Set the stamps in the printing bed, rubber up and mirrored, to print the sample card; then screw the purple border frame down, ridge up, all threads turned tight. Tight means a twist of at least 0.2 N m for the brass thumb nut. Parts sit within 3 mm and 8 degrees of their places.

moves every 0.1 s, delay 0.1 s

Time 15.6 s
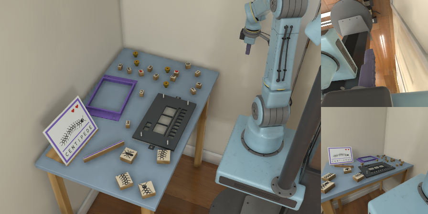C546 R587770588500600501539499592072e594670523

hold
R494500499500498500500
R485500498500495500500
R476500496500492500500
R468500494500489500500
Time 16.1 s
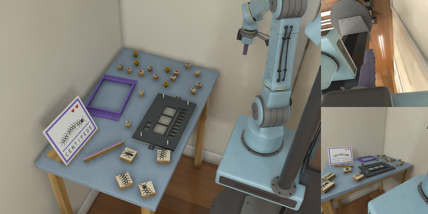C546 R583770587500600501534499594072e594670523

R469500493500489500500
R476500494500491500500
R486500496500495500500
hold
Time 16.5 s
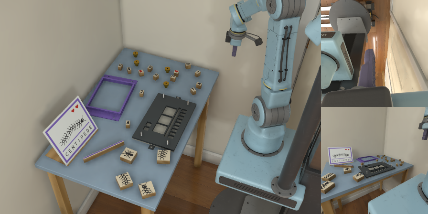C546 R571770585500600501520499598072e592670522

hold
hold
B500495500
B500483500
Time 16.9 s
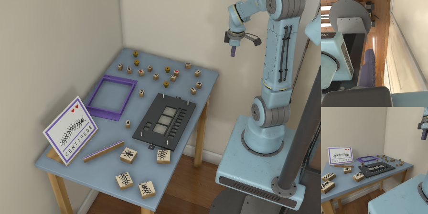C546 R571770584500600501520499598072e591670522

B500472500
B500469500
hold
hold
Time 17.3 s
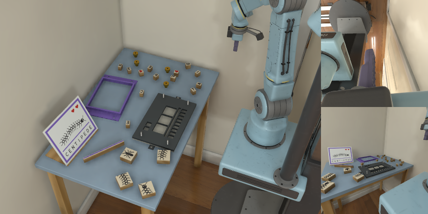C546 R575770595500600501520499598072e595670531

hold
hold
hold
hold
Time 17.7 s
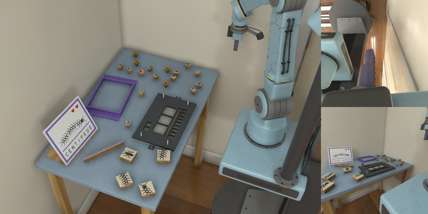C546 R575770594500600501520499598072e596670532

hold
hold
R500502500
R500509500e500509500
R500518500e500518500
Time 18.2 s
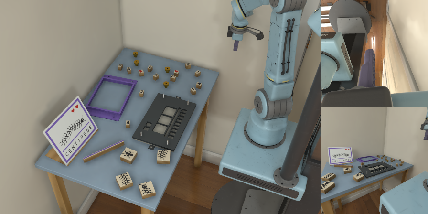C546 R575770594500600501520499598072e596670532

R500522500e500522500
R500523500e500522501
R500520500e500521499
R500513500e500516498
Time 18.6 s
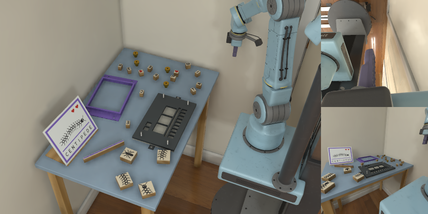C546 R575779594500600501520499598072e595678533

Re500507498
hold
R500501500
hold
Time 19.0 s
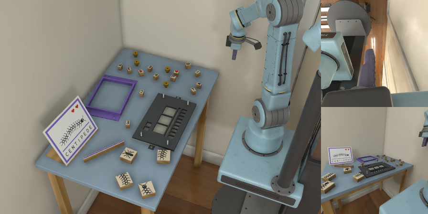C546 R575782594500600501520499598072e595682532

hold
R489503499500500500466
R475507498500501500500
R460512497
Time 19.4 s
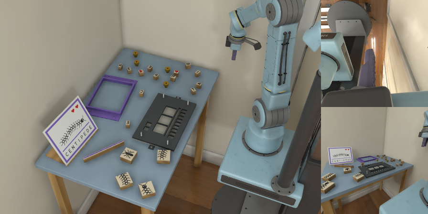C546 R574783594500600501520499598069e595682533

R451514496500502500500
R444516496500502500500
R442517496500502500500
R440518495500502500500
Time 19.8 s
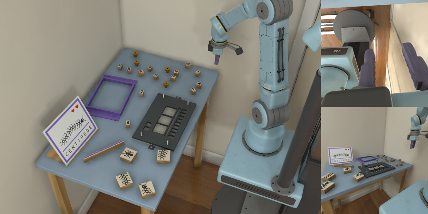C546 R554788593500600501522499598038e588685540

R440517495500502500500
R440517495500502500500
R441517496
R441517496501502501500
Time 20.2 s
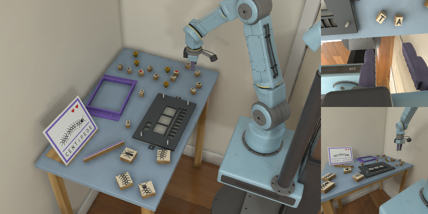C546 R528796590501600500525500597038e573691550

R441517495
R442516495500502500500
R442517496500502500500
R442517496500502501500
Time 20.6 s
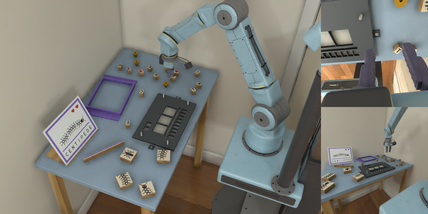C546 R502803588500600500528500596038e555701555

R443518496500502501500
R451524497
R463529497500501500500e471532507
R480529498
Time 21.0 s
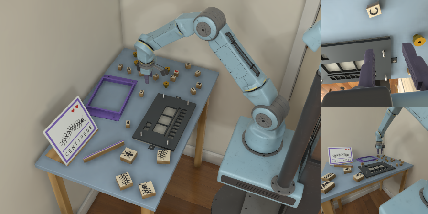C546 R478812586500600500530500595038e538714557

R494523500
R501513501
R501505501
hold
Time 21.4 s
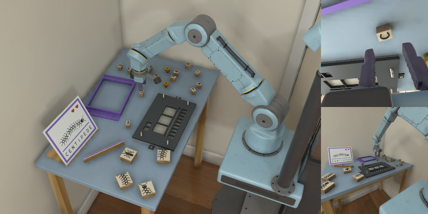C546 R473821586500600500531500595038e532722560

hold
R499511502500495500500
R498521504500490501500
R499524505500492500500
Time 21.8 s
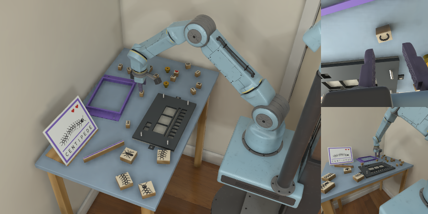C546 R472823586500600500528500596038e532723560

R500519503501496500462
R500511501
hold
hold
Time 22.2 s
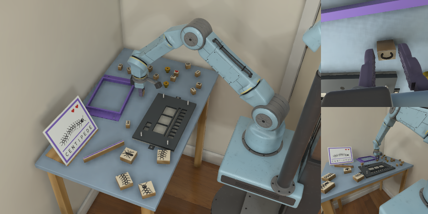C546 R472831588500600500520500598027e530728563

hold
hold
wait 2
R500498500
R500489500
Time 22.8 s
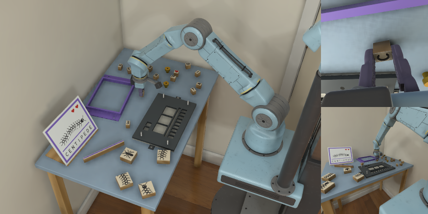C546 R472831588500600501521499598023e530728563

R501478499500499500500
R510469494500492500500
R523468488499483500500
R538479481499472500500
